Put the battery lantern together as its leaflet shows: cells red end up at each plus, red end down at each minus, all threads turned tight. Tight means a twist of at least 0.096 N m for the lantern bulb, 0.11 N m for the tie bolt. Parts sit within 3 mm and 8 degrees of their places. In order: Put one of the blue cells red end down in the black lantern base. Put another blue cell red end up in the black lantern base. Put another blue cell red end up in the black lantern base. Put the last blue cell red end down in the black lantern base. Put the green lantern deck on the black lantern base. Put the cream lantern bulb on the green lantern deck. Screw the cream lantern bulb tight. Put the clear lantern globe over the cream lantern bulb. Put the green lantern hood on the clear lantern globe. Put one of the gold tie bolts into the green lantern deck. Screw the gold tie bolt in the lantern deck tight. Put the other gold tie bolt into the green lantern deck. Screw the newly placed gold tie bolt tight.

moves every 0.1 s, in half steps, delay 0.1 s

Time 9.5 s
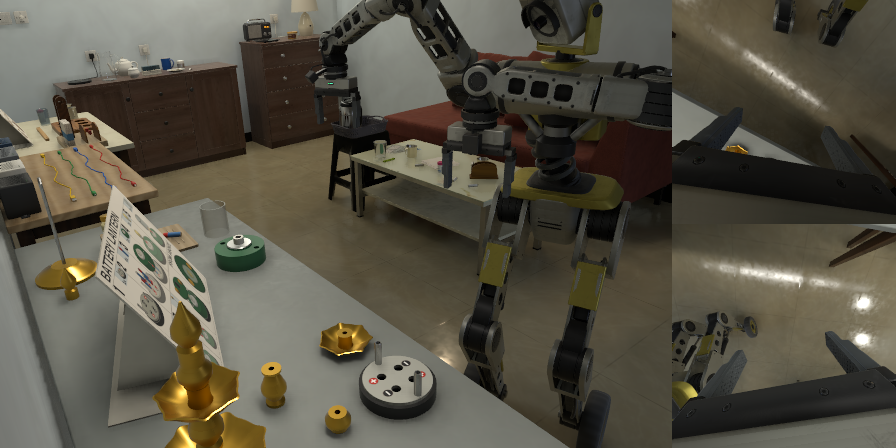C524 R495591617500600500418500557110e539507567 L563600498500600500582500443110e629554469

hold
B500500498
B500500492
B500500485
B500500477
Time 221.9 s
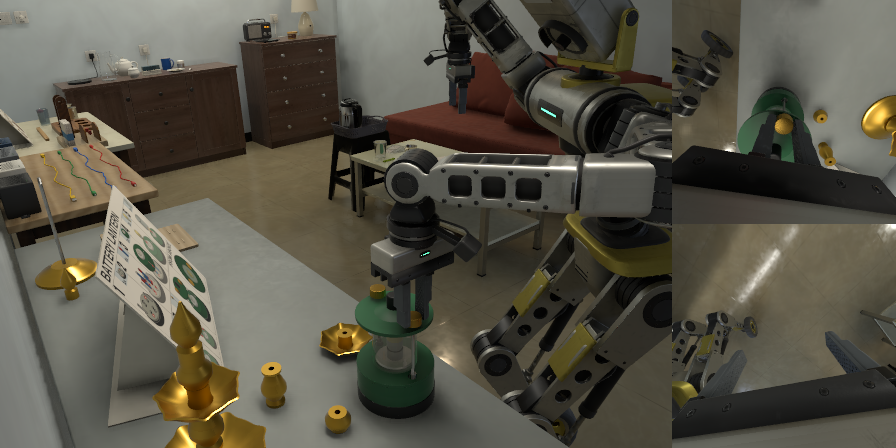C524 R584591646500600500498500600110e569507581 L520615412500600500416500446023e587557384

L500500500500522500500
L500502500500560500500
L500502500500592500500
L500502500500608500500e497496501
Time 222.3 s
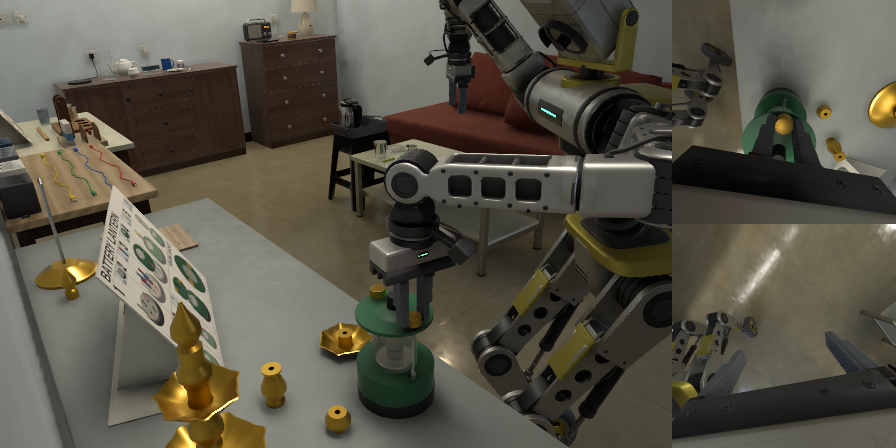C524 R584591646500600500498500600110e569507581 L520615412500600500406500465023e587557384

L500502500500614500500
L500502500500616500500
L500502500500616500500
L500502500500618500500
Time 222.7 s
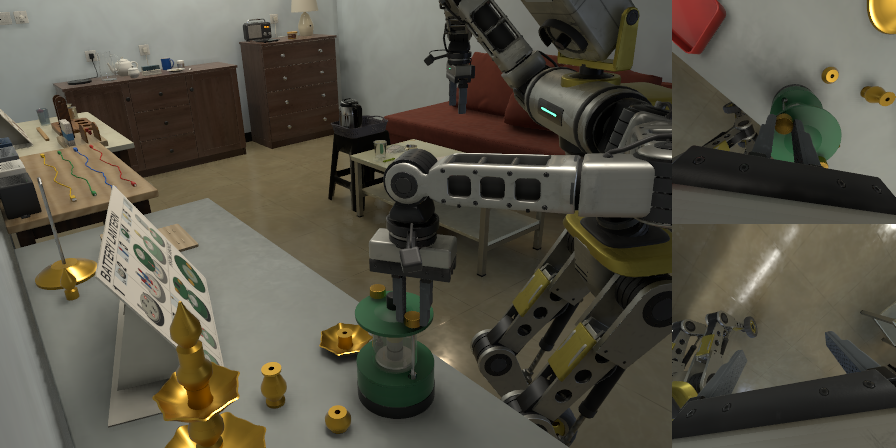C524 R584591646500600500498500600110e569507581 L520615412500600500412500548023e587557384

L500502500500618500500
L500502500502616501500e500498500
L500502500502616501500
L500502500500618500500
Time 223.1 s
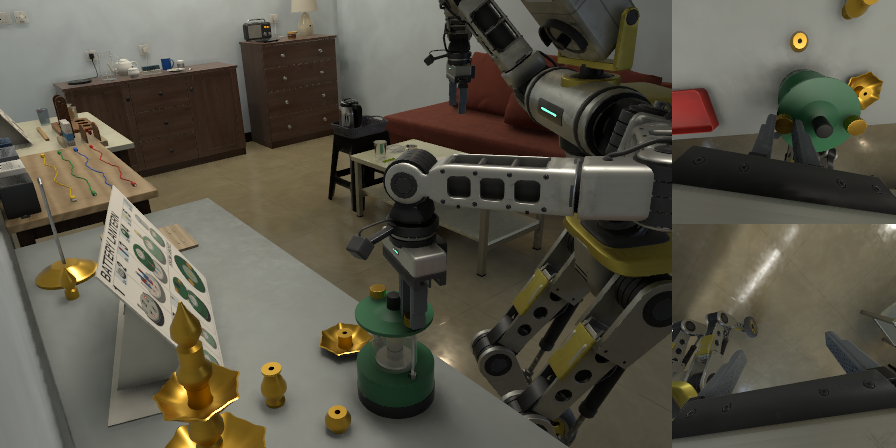C524 R584591646500600500498500600110e569507581 L520615412500600500482500598023e587557384

L500502500500618500500
L500502500502616501500e500500500
L500502500502616501500
L500502500500618500500
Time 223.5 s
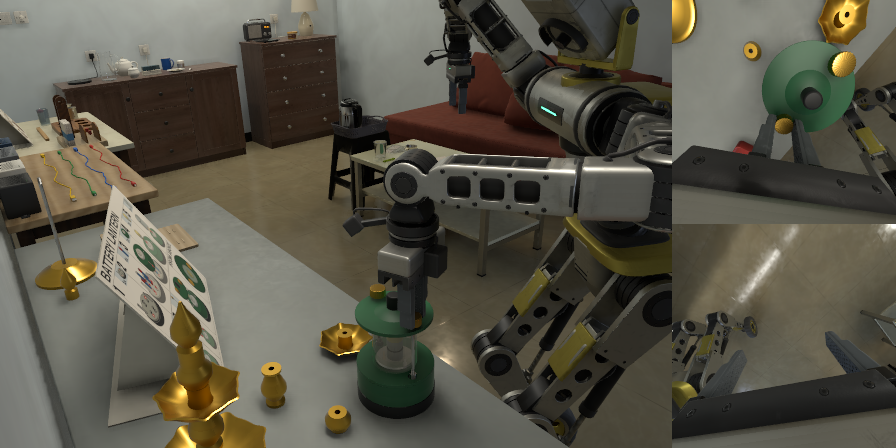C524 R584591646500600500498500600110e569507581 L520615412500600500566500575023e587558384

L500502500500618500500
L500502500502616501500e500500500
L500502500500616500500
L500502500500618500500
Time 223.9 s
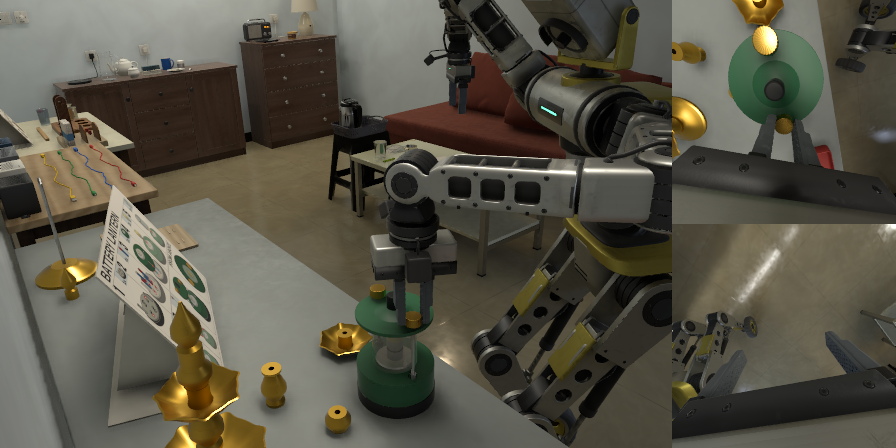C524 R584591646500600500498500600110e569507581 L520615412500600500600500496023e587558384

L498502499500618500500
L500502500500616500500e502494501
L500502500500612500500
L500502500500602500500
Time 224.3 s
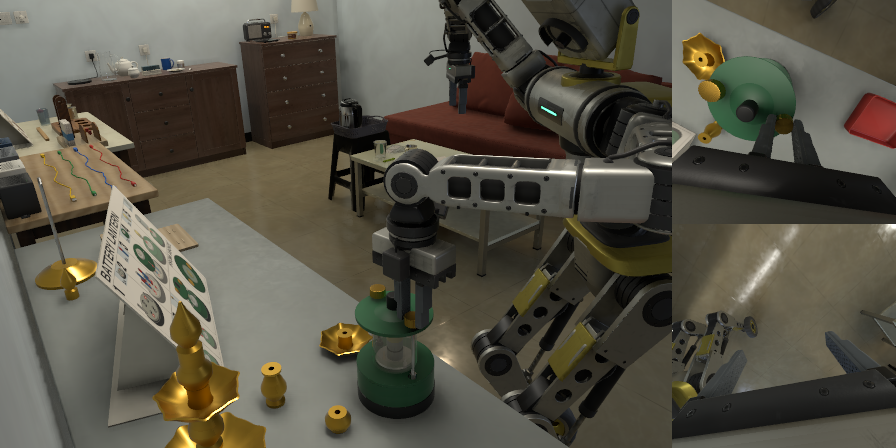C524 R584591646500600500498500600110e569507581 L520615412500600500559500419023e587558384

L500502500500574500500
L500502500500536500500
hold
hold
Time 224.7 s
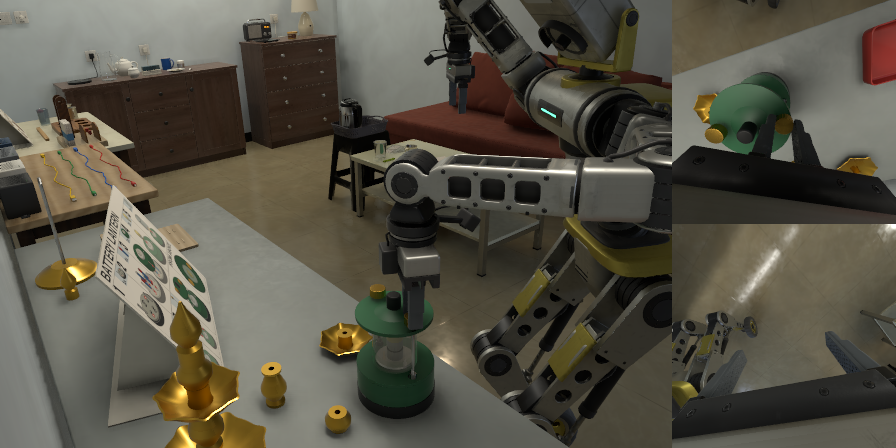C524 R584591646500600500497500600110e569507581 L520615412500600500508500400023e587558384

L500502500500498500512
hold
hold
hold
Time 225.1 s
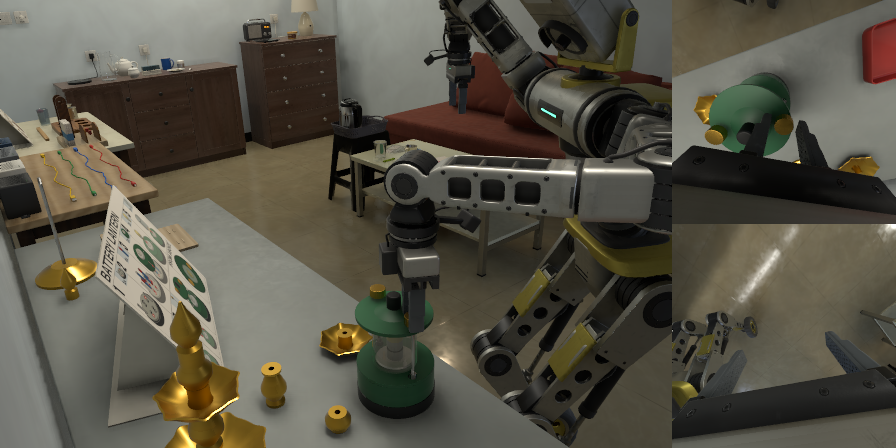C524 R584591646500600500498500600110e569507581 L520615412500600500508500400035e587558384

L498500499500494500500
L498500499500460500500
L500498500500422500500
L500498500500398500500
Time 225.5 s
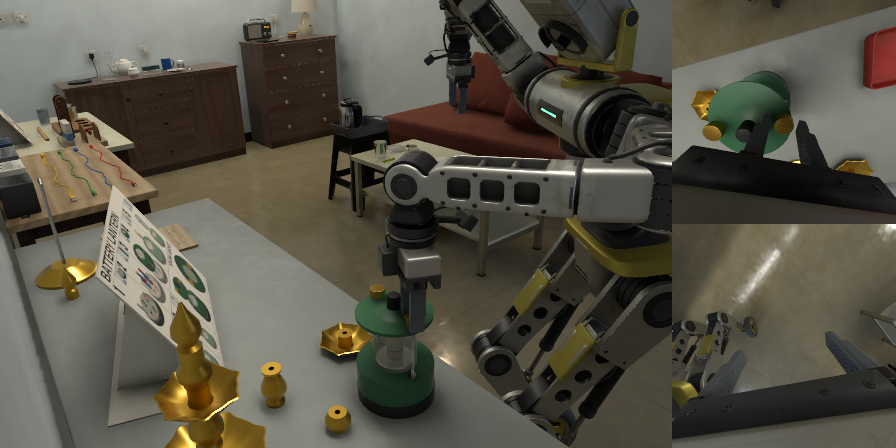C524 R584591646500600500498500600110e569507581 L520615412500600500521500402035e587558384

L500500500500388500500e500496500
L500500500500384500500
L500500500500382500500
L502500501500382500500
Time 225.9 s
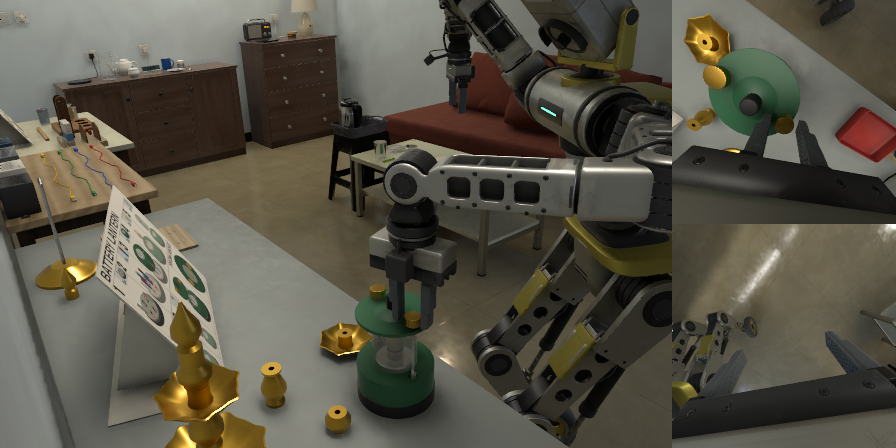C524 R584591646500600500498500600110e569507581 L520615412500600500586500449035e587558384

L500500500500384500500e502492501
L500500500500384500500
L500498500500384500500
L500500500500384500500
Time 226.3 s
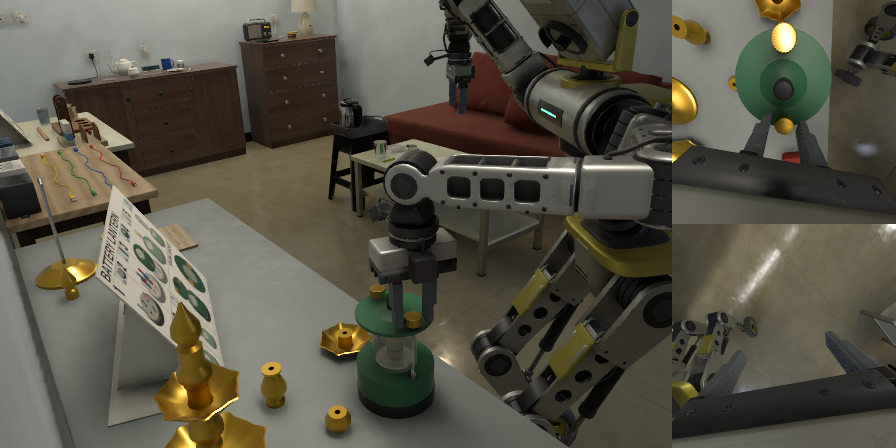C524 R584591646500600500498500600110e569507581 L520615412500600500593500536035e587557384

L500500500500382500500
L500500500500382500500
L500500500500384500500e500494500
L500500500500384500500
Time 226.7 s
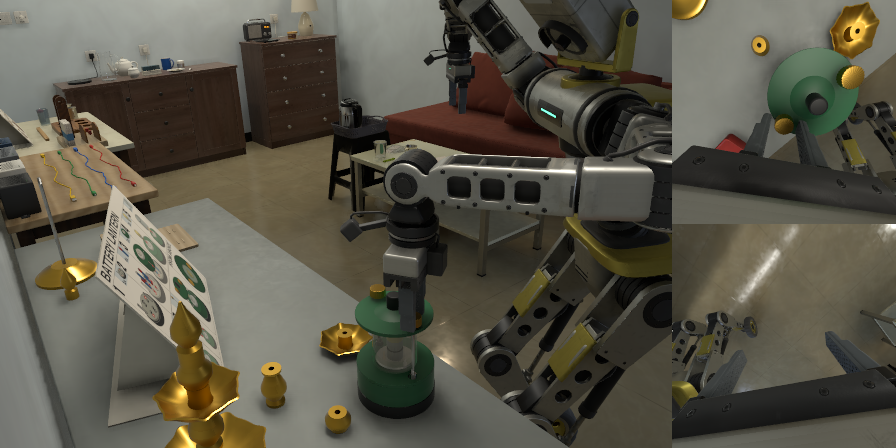C524 R584591646500600500498500600110e569507581 L520615412500600500520500598035e587557384

L500500500500384500500
L500502500500382500500
L500500500500382500500
L500500500501384498500e499490502
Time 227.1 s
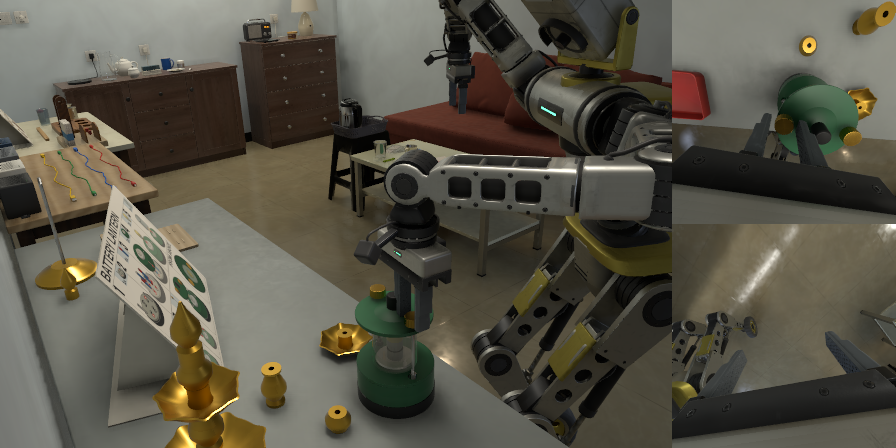C524 R584591646500600500498500600110e569507581 L520615412500600500445500583035e587558384

L500500500501384498500
L500498500498382499500
L500500500498384499500
L500500500500394500500
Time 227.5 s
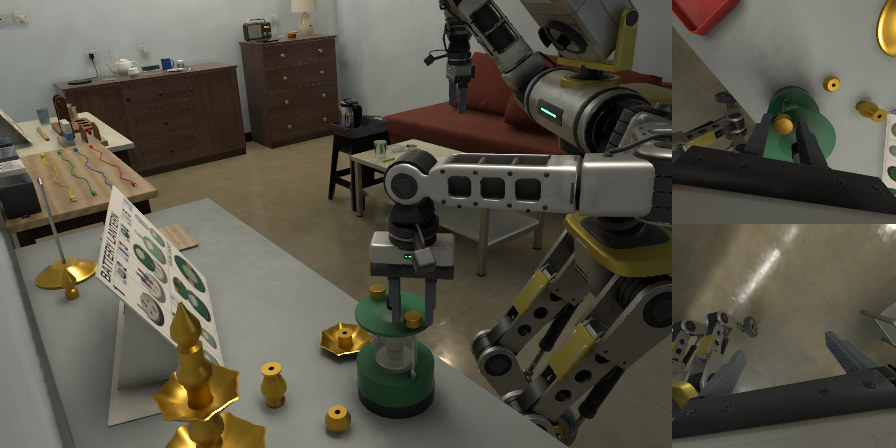C524 R584591646500600500498500600110e569507581 L520615412500600500400500509035e587557384

L500500500500408500500
L500500500500444500500
hold
hold
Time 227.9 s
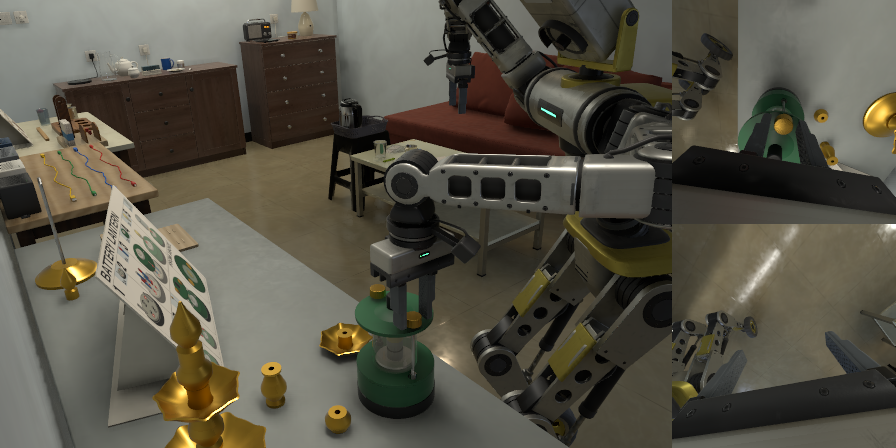C524 R584591646500600500497500600110e569507581 L520615412500600500416500446035e587557384

hold
L500500500500500500465
hold
hold
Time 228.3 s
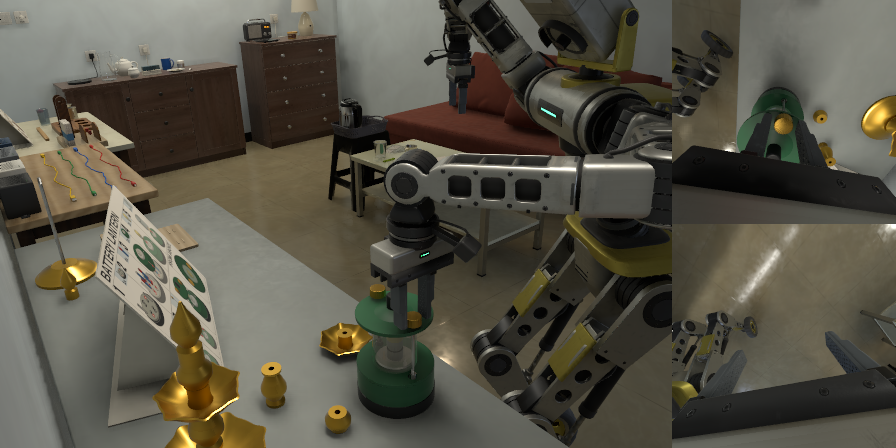C524 R584591646500600500498500600110e569507581 L520615412500600500416500446024e587557384

hold
L500500500500522500500
L500502500500560500500
L500502500500590500500e497496501
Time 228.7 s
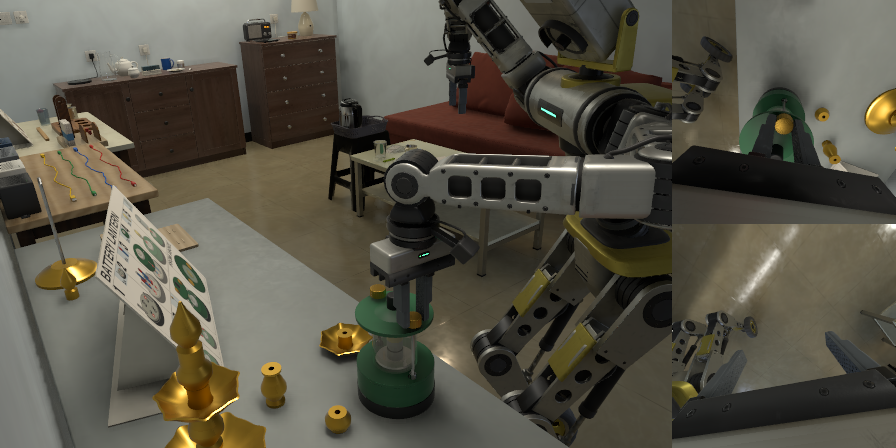C524 R584591646500600500498500600110e569507581 L520615412500600500410500457023e587557384

L500502500500608500500
L500502500500616500500
L500502500500616500500
L500502500500616500500
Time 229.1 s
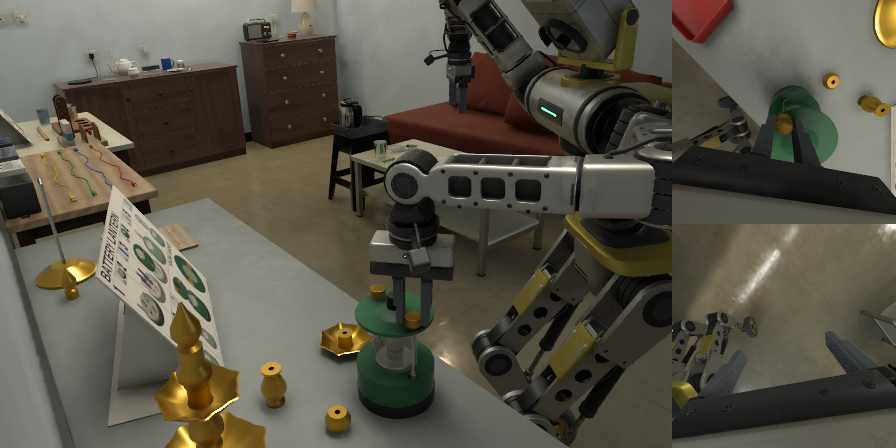C524 R584591646500600500498500600110e569507581 L520615412500600500407500537023e587557384

L500502500500618500500e500498500
L500502500500618500500
L500502500500616500500
L500502500500616500500
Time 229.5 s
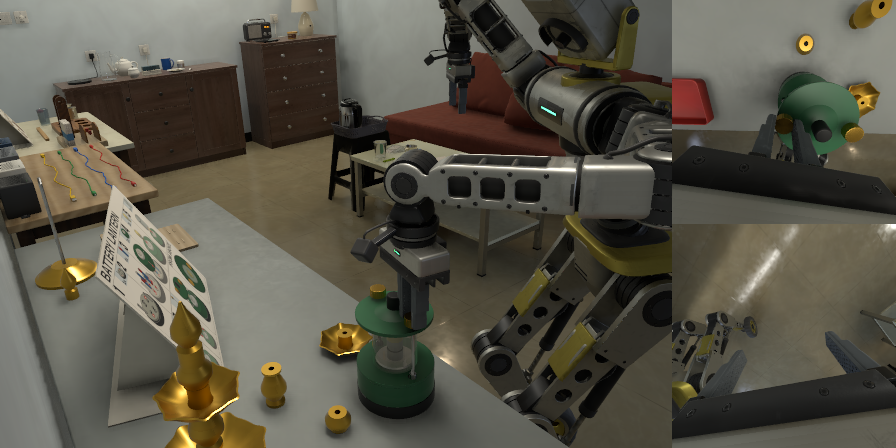C524 R584591646500600500498500600110e569507581 L520615412500600500471500596023e587557384

L500502500500616500500e497498501
L500502500502618501500
L500502500502618501500
L499502502500616500500
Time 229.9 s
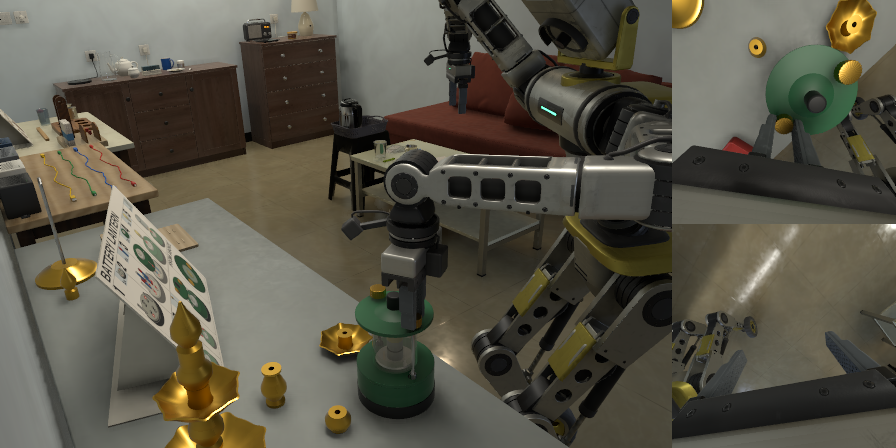C524 R584591646500600500498500600110e569507581 L520615412500600500557500582023e587557384

L499502502500616500500
L500502500500618500500e502494501
L500502500500618500500
L500502500500616500500
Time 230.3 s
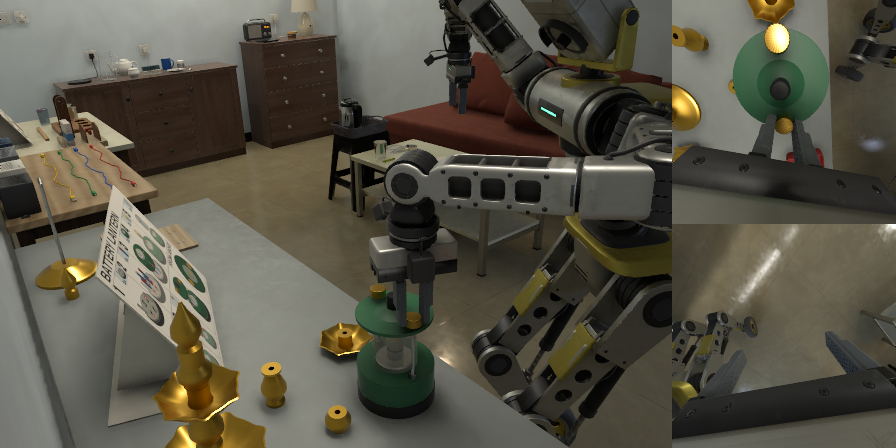C524 R584591646500600500498500600110e569507581 L520615412500600500600500507023e587557384

L499502502502616501500
L499502502500618500500
L499502502500618500500
L500502500502612501500e500498500
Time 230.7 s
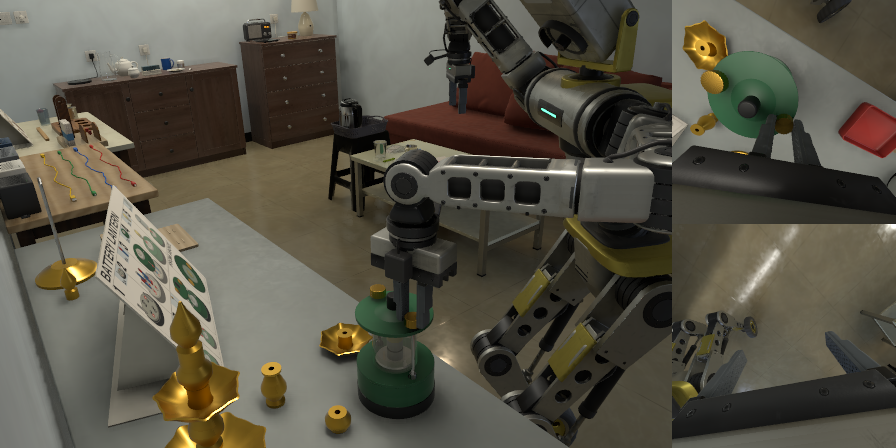C524 R584591646500600500497500600110e569507581 L520615412500600500568500427023e587558384

L500502500502602501500
L500502500500574500500
L500502500500536500500
hold
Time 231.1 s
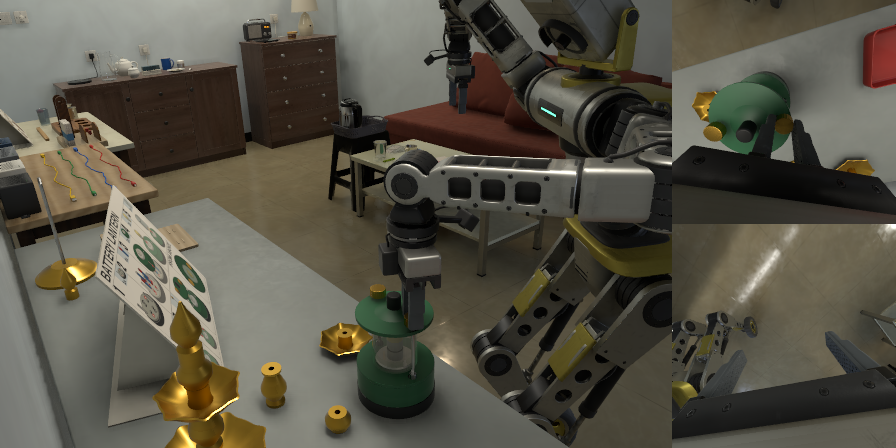C524 R584591646500600500498500600110e569507581 L520615412500600500510500400023e587558384

hold
L500502500500498500512
hold
hold
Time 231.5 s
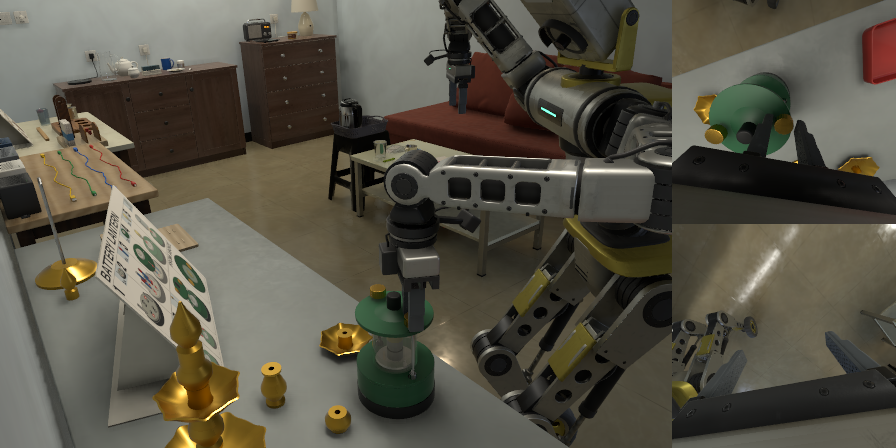C524 R584591646500600500498500600110e569507581 L520615412500600500508500400036e587558384

hold
L500500500500494500500
L500500500500460500500
L500500500500422500500
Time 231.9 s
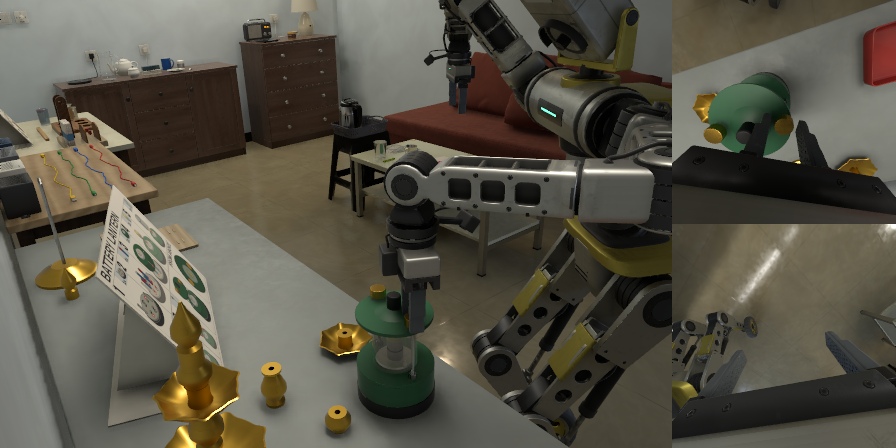C524 R584591646500600500498500600110e569507581 L520616412500600500514500401035e587558384

L500500500500400500500
L500498500500388500500e497494501
L500498500500384500500
L500500500500384500500
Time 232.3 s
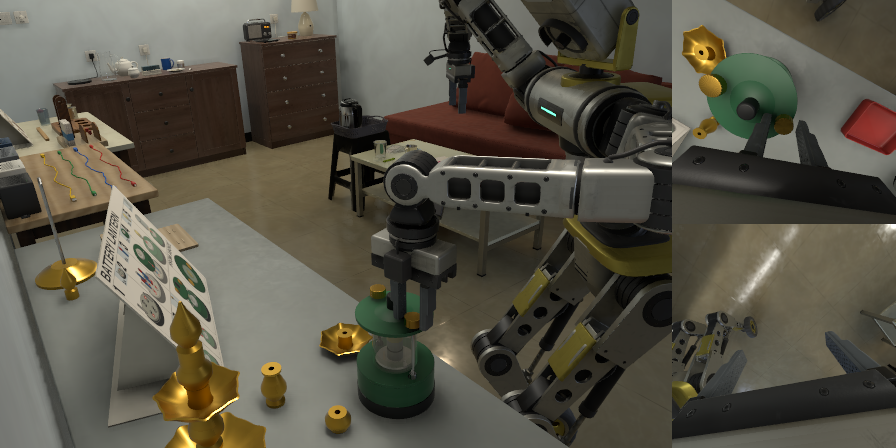C524 R584591646500600500498500600110e569507581 L520615412500600500580500440035e587558384

L500500500500382500500
L500498500500382500500e502492501
L502500501500384500500
L500500500500384500500
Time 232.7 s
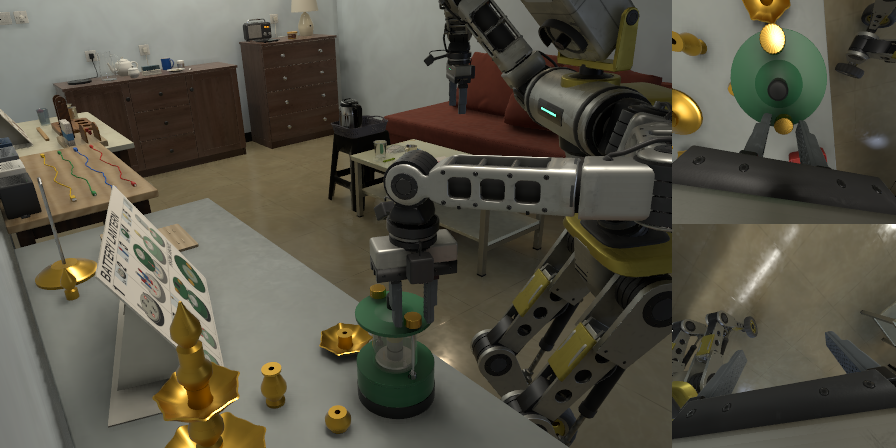C524 R584591646500600500498500600110e569507581 L521615412500600500597500525035e587558384

L500500500500382500500
L500500500500382500500
L500500500500384500500
L500500500500384500500e500496500
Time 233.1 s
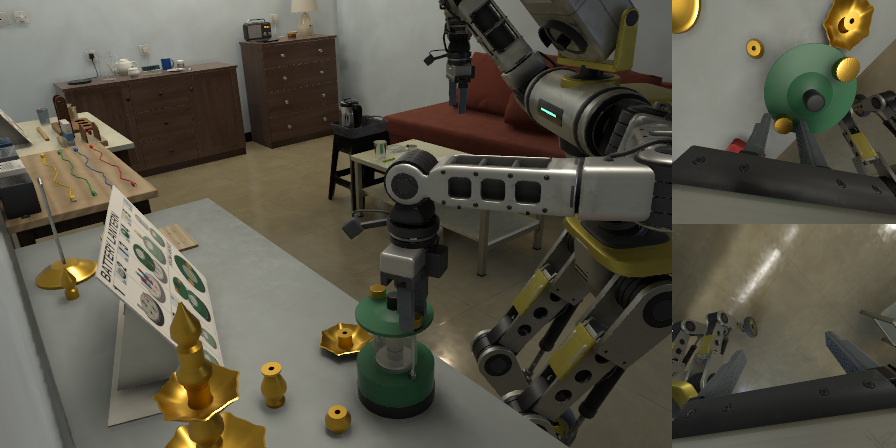C524 R584591646500600500497500600110e569507581 L521615412500600500541500591035e587558384

L500500500500384500500
L499500502500384500500
L500502500500382500500
L500500500500382500500e497496501
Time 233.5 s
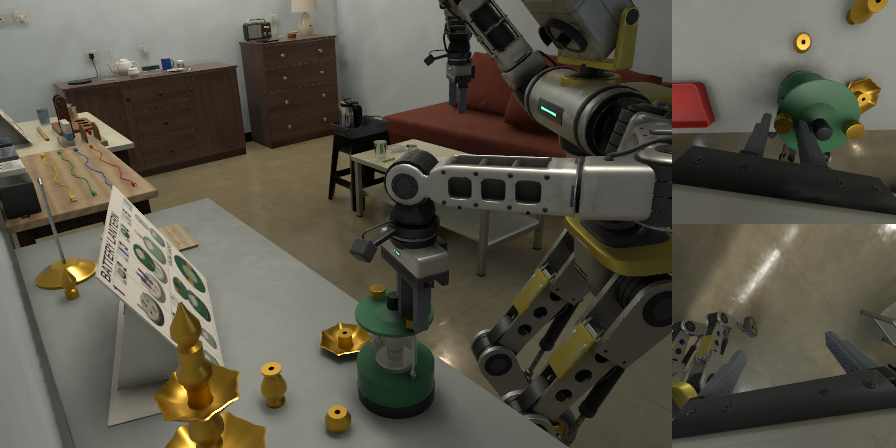C524 R584591646500600500498500600110e569507581 L521615412500600500455500589035e587558384

L500500500501384498500
L500498500500384500500
L500500500498382499500
L500500500500384500500e499492502
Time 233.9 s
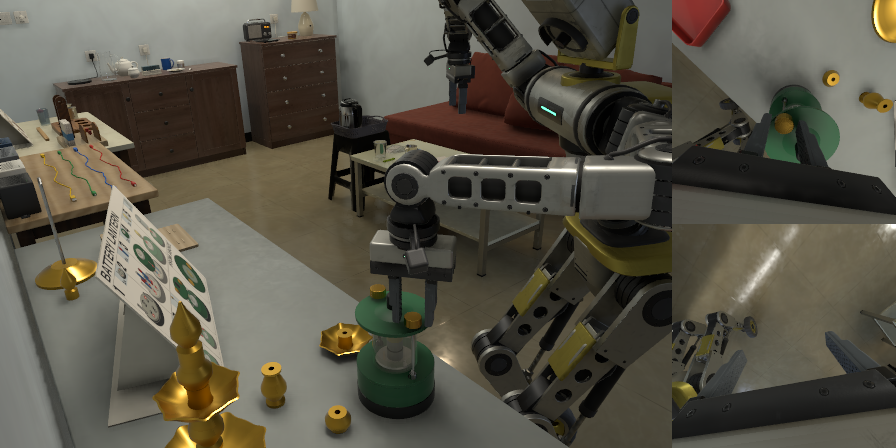C524 R584591646500600500498500600110e569507582 L521615412500600500402500520035e587557384

L500500500500394500500
L500498500501408498500
L500500500501446498500
L500502500500482500500
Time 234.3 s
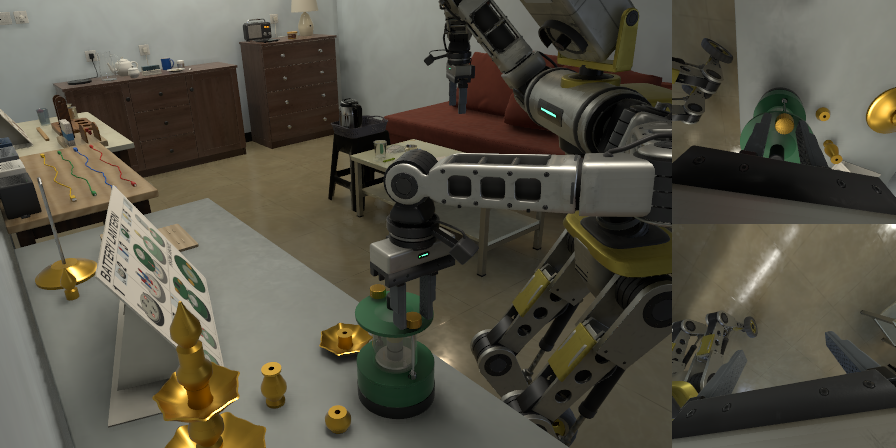C524 R584591646500600500497500600110e569507581 L521615412501600500414501448035e587556384

hold
L500500500
L500500500500502500465
hold
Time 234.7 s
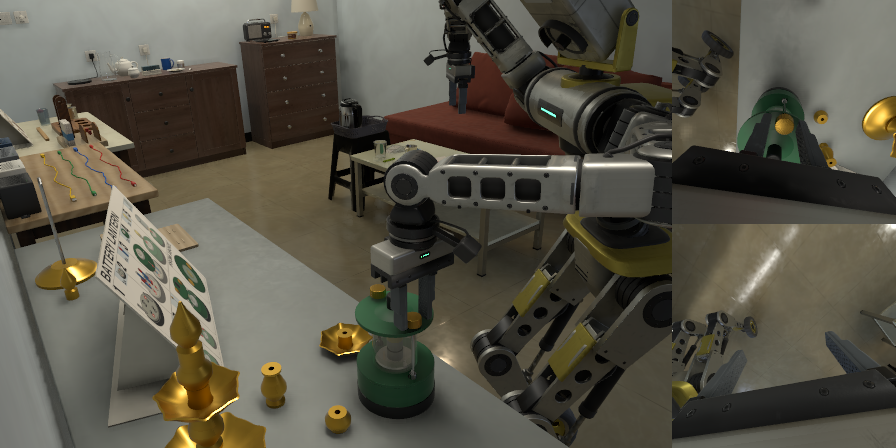C524 R584591646500600500497500600110e569507581 L521615412500600500416500446031e587557384

L500500500500500500500
hold
L500500500500506500500
L500500500500542500500
L500502500500582500500
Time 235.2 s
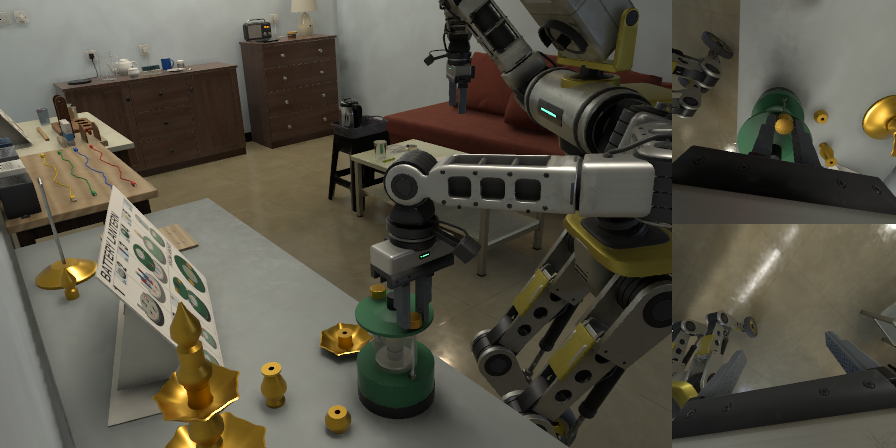C524 R584591646500600500498500600110e569507581 L520615412500600500413500451023e587557384

L500502500500604500500
L500502500500612500500e500498500
L500502500500616500500
L500502500500618500500
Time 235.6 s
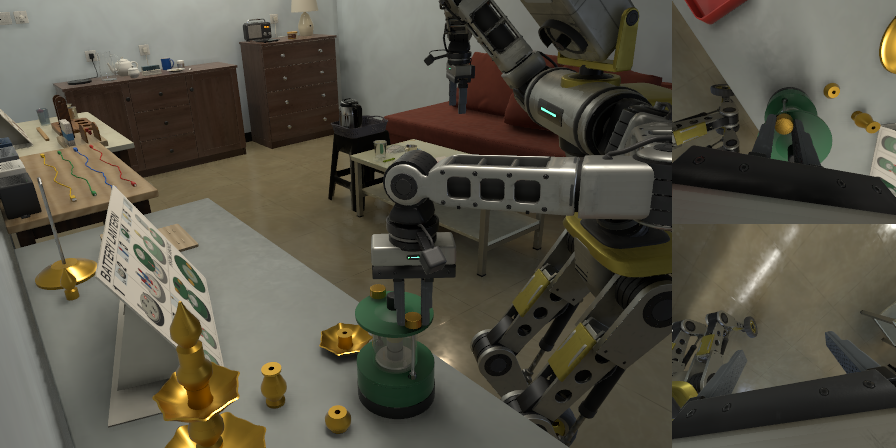C524 R584591646500600500498500600110e569507581 L521615412500600500402500518023e587557384

L500502500502616501500
L500502500502616501500
L500502500500618500500e500498500
L500502500502618501500
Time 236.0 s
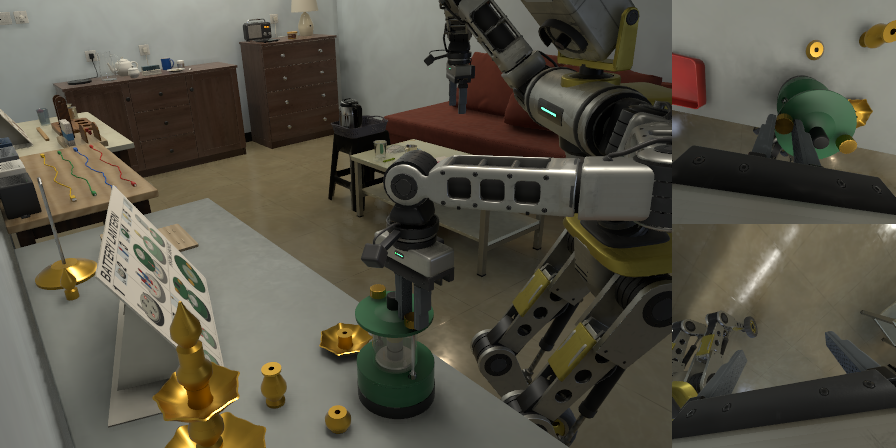C524 R584591646500600500498500600110e569507581 L521615412500600500452500588023e587558384

L500502500502616501500
L500502500500616500500
L500502500502618501500e500500500
L500502500502618501500
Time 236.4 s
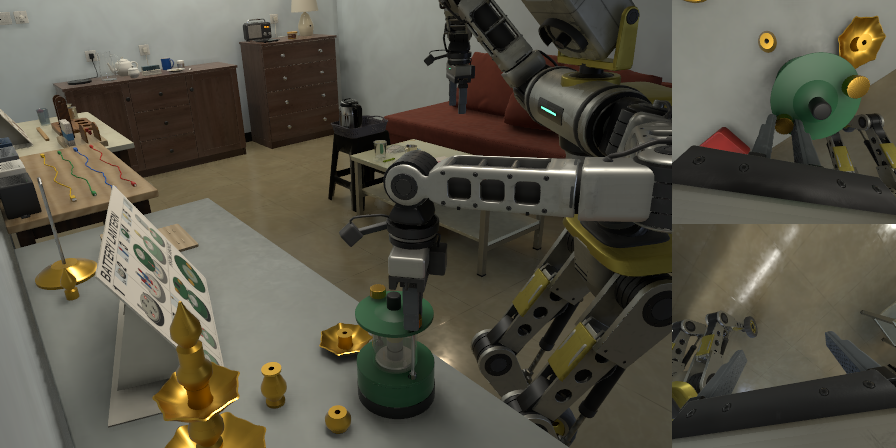C524 R584591646500600500498500600110e569507581 L521615411500600500539500592023e587558384

L500502500500616500500
L498502499500616500500
L498502499502618501500e502494501
L498502499502618501500
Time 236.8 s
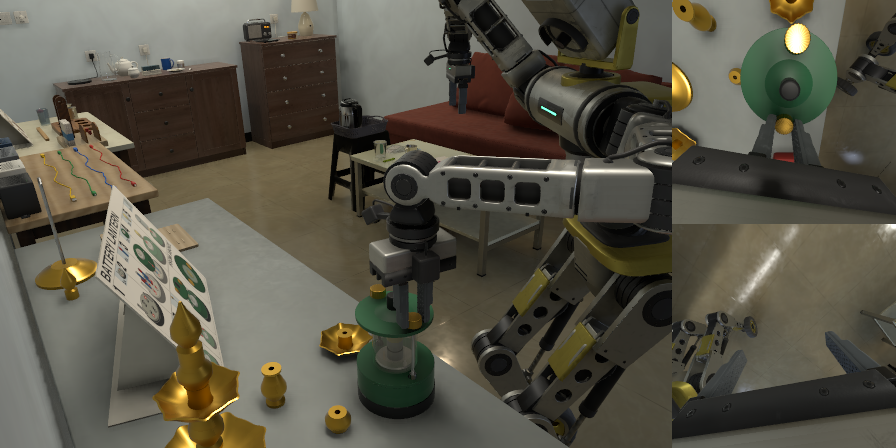C524 R584591646500600500498500600110e569507581 L521615411500600500596500527023e587558384

L498504499500616500500
L498504499500614500500
L498504499500610500500
L498504499500600500500
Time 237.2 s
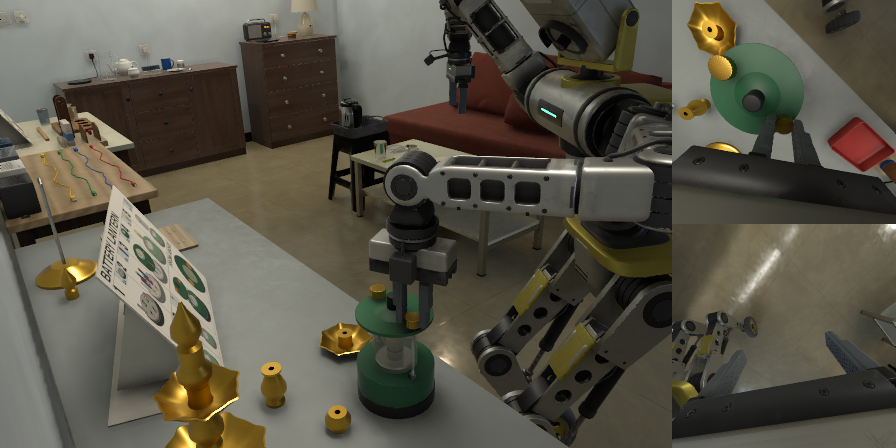C524 R584591646500600500497500600110e569507581 L520616411500600500582500442023e587558384

L498504499500580500500
L500504500500562500500
L500504500500554500500e497494501
L500504500500550500500
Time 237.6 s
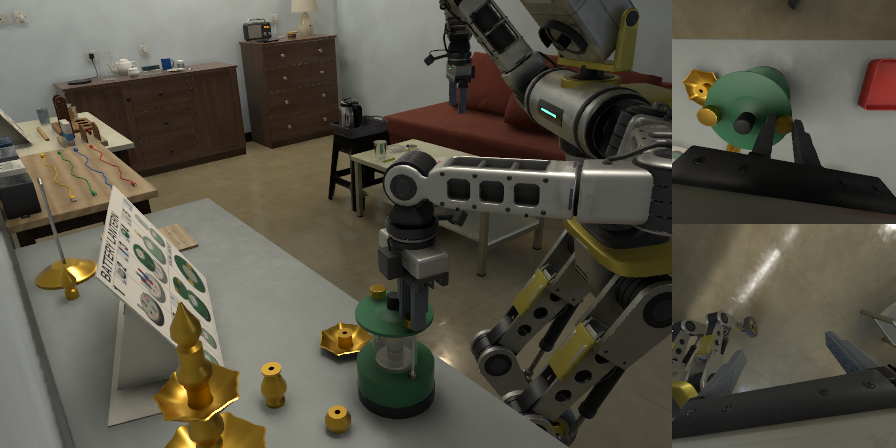C524 R584591646500600500497500600110e569507581 L520616411500600500533500405024e587559384

L500504500500532500500
hold
L500502500
hold
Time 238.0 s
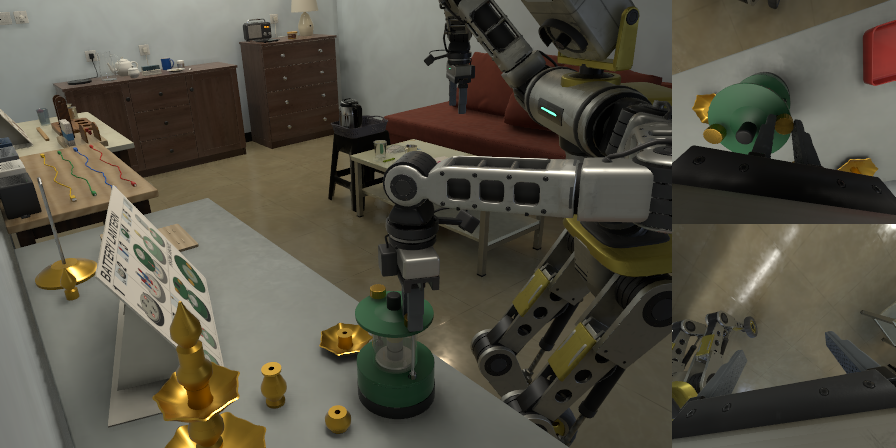C524 R584591646500600500498500600110e569507581 L520616412500600500509500400023e587558384

L500502500500500500517
hold
hold
hold
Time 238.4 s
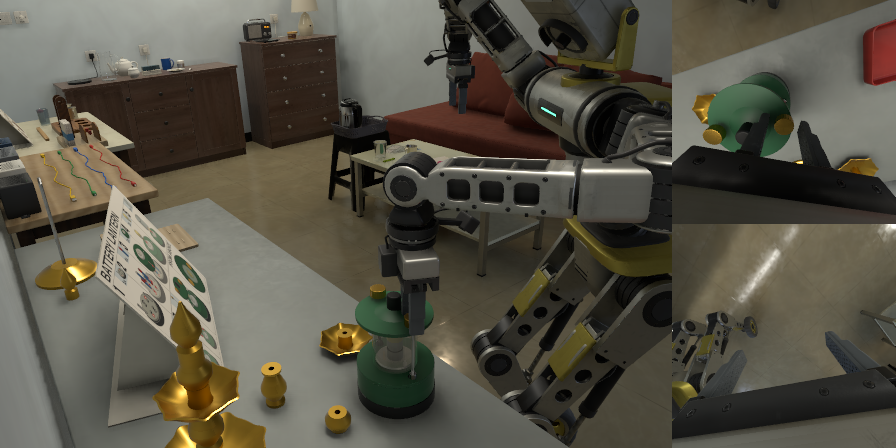C524 R584591646500600500498500600110e569507581 L520616412500600500509500400040e587558384

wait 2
L502476501
L506448502500498500500
L520418504500492500500
L540400507500484500500
